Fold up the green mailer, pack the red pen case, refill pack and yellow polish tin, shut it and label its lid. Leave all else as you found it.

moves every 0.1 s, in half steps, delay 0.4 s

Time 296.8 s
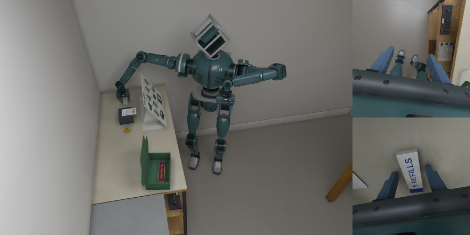C544 R375862679500597523402505480057e426757684 L568789555498598479400500510070e643720570

R500500500500500500496
hold
R500500500500500500496
hold
R500500500500500500496
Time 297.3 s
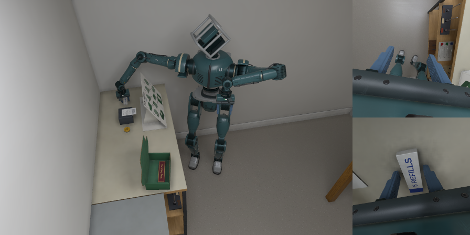C544 R375862679500597523402505480045e426757684 L568789555498598479400500510070e643720570

hold
R500500500500500500496
hold
R500500500500500500496
hold
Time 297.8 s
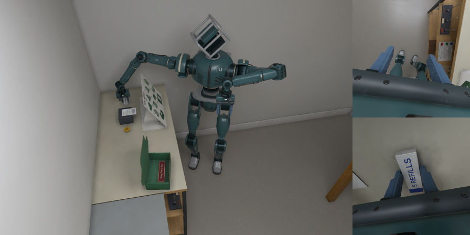C544 R375862679500597523402505480037e426757684 L568789555498598479400500510070e643720570

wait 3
R501448496500500502500
R502394492499500506500e535450567
R504364482498500508500e543448575
R510372463498498508500
R517398430497492503500
R523424403494484501500
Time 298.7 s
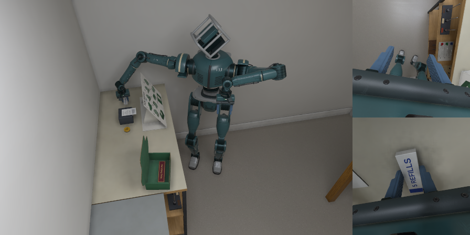C544 R375859678500597523402505480034e427756686 L568789555498598479400500510070e643720570

R530448382494480501500
R533462376494482501500
R534470372494482501500
R533468374492482500500e475530464
R537464375492482500500
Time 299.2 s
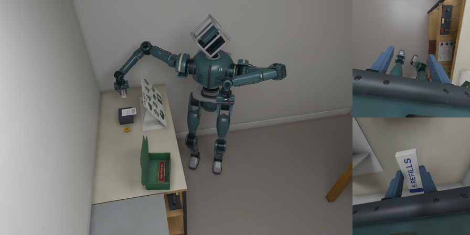C544 R378831665494598520403499475034e434746697 L568789555498598479400500510070e643720570

R537458377492482500500
R538458379494482501500
R540456380494482501500
R542454380494482501500
R542452380492482500500
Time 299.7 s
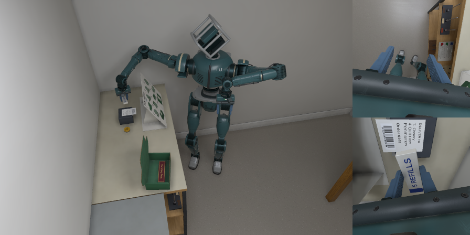C544 R387821633491599512409496459034e429751689 L568789555498598479400500510070e643720570

R544452383492482500500
R547452385492482500500
R559454390492482500500
R569454396494482501500
R580454405494482501500e506506413
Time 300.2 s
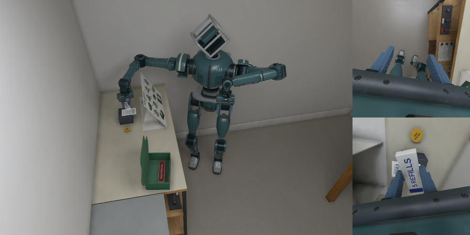C544 R398809601489599505417493445034e422760671 L568789555498598479400500510070e643720570

R589454411492482500500e510496414
R596456416492482500500e515492421
R601458421494482501500e519484420
R606462427492482500500e519468429
R610468436492480500500e522460437 Le500506500
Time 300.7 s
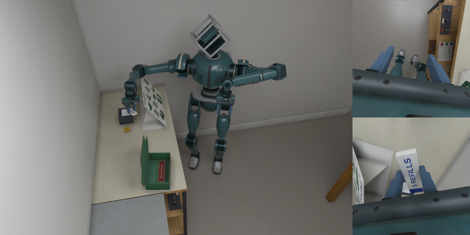C544 R412798576489599497425490434034e422766647 L568789555498598479400500510070e643720570

R618474448492480500500e525466440
R625484460492480500500e526470446
R630498475494482501500e524478454
R633504490494482499500
R633510498494482499500
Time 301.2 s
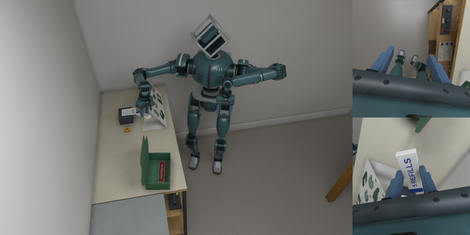C544 R441786554489599488439484423034e427760627 L568790555498598479400500510070e643720570

R633514500492482498500
R633514500492482500500
R625512500494482501500
R580508501
R531502500498496498500
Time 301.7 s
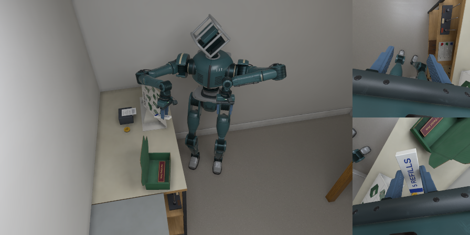C544 R471785548490598481451479415034e434755614 L568789555498598479400500510070e643720570

hold
hold
hold
hold
hold
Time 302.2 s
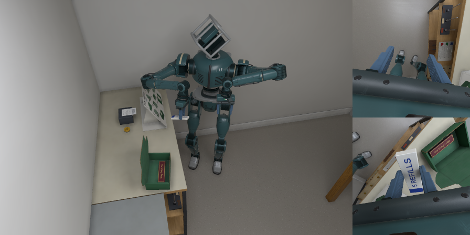C544 R499788548493597475462474411034e443756602 L568789555498598479400500510070e643720570

B501502498
B502504495
B504507491
B505510488
B507513485
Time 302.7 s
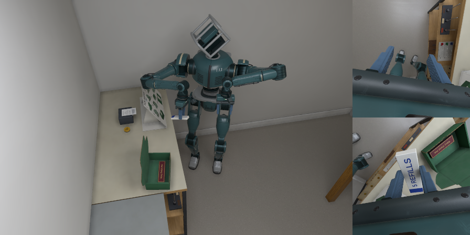C544 R499788548494597475462474411034e443756603 L568789555498598479400500510070e643720570

B508515483
B510517480
B511519477
B512521474
B513523472
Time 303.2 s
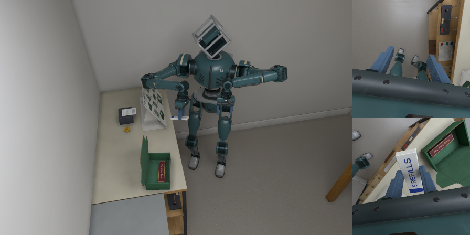C544 R498788547493597475460474412034e444756604 L568789553498598479401500512070e643720564

B514525469
B515527467
B517528465
B518530463
B519532460
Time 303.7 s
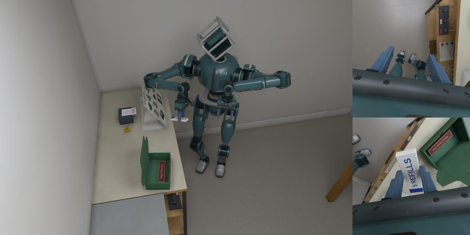C544 R498788544491597476453474416034e449756605 L568789544496598479402500520070e643720548

B519534458
B520535457
B521536456
B522537454
B523539453
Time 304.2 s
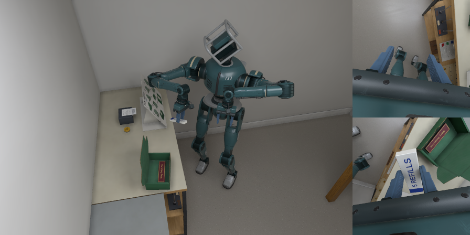C544 R496788540488597477441474423034e455756607 L565789530493598480406500534070e641720525

B523540452
B524540451
B524540450
B524540450
B524541450
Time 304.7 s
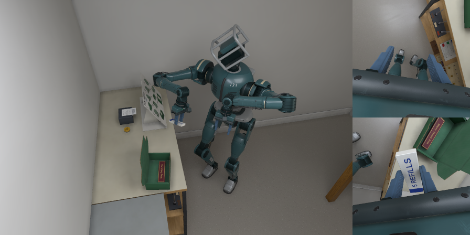C544 R493788535484597480430474434034e464756608 L560789514490598482413500549070e634720497

B525541449
B525541449
B524541449
B524541450
B524540450
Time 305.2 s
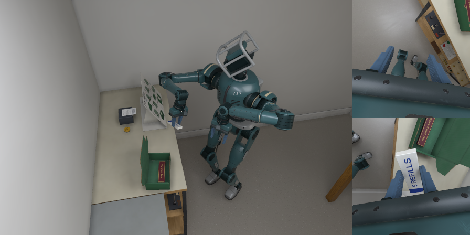C544 R489788531481597483419474447034e474756607 L551789498487598484423500564070e621720468

B524539451
B523539452
B522538454
B521537455
B521536456
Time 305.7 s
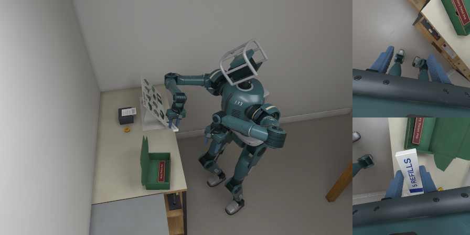C544 R484787527478597487411474463034e483756605 L539789483484598486436500577070e602720441

B520535457
B519533459
B518531461
B518530464
B517529466
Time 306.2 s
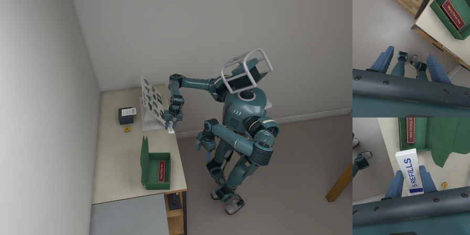C544 R479788524476597490406474478034e491756601 L526789472482598489450500586070e581720420

B515527468
B514524470
B513522472
B511520475
B510519478
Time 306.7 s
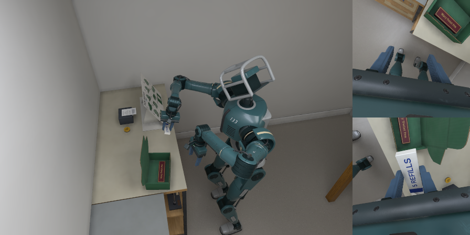C544 R475788522475597494404474491034e497756597 L515789465481598492461500592070e561720405

B509516481
B508514483
B506511486
B505509489
B503506492
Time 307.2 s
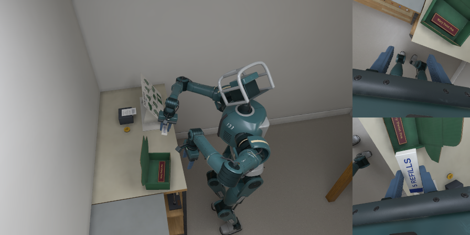C544 R471788521474597496403474501034e501756594 L505789460480598494471500596070e546720396

B502504495
hold
hold
hold
R500504500 L500504500
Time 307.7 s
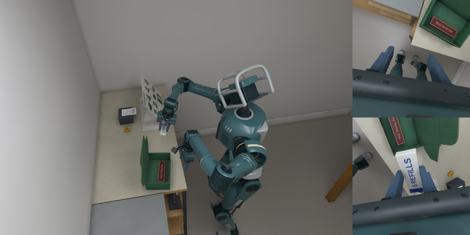C544 R470788521474597498403474505034e503756592 L501789458480598495476500597070e539720393

R500512500e500512500 L500512500e500512500
R500526500e500526500 L500526500e500528500
R500538500e500540500 L500540500e500540500
R500548500e500546500 L500548500e498544499
R500552500e501548503 L500552500e497546501
R500552500e502546501 L500550500e497546501
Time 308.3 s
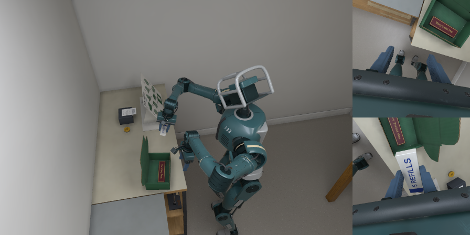C544 R470789521474597498404474506034e503756592 L500791458480598495476500597070e538721392

R500546500e500544500 L500546500e500544500
R500542500e500544500 L500542500e500544500
R500542500e500544500 L500542500e500544500
R500542500e500544500 L500542500e500542500
R500540500e500540500 L500540500e502540501
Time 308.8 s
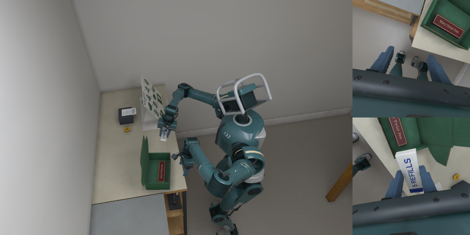C544 R470802521474597498404474506034e503768592 L500804458480598495476500597070e538732392

R500542500e500542500 L500542500e500542500
R500542500e500542500 L500542500e500544500
R500542500e500544500 L500542500e500544500
R500542500e500542500 L500542500e500542500
R500540500e500542500 L500540500e500540500
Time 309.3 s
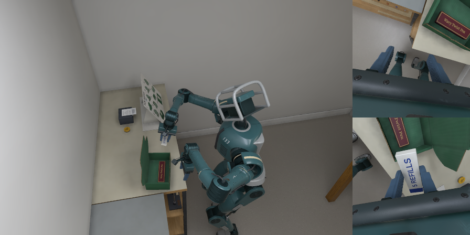C544 R470813521474597498404474506034e503779592 L500815458480598495476500597070e538744392

R500538500e500540500 L500540500e500540500
R500532500e500536500 L500532500e504538500
R500520500e499526497 L500520500e506528499
hold
L500500500
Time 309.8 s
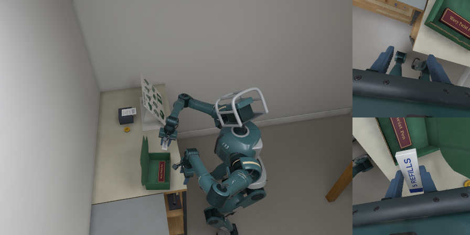C544 R470824521474597498404474506034e503790592 L500826458480598495476500597070e538755392

hold
hold
hold
E505500
E524499
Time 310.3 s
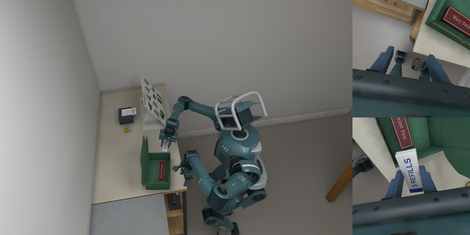C544 R470827521474597498404474506034e503796592 L500829458480598495476500597070e538760392

E555497
E590494
E620492
E638491
E641491
E629492
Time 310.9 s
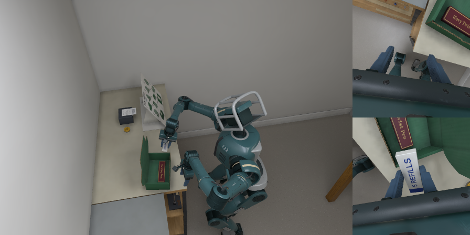C544 R470828521474597498404474506034e503796592 L500829458480598495476500597070e538760392

E603494
E567496
hold
hold
hold
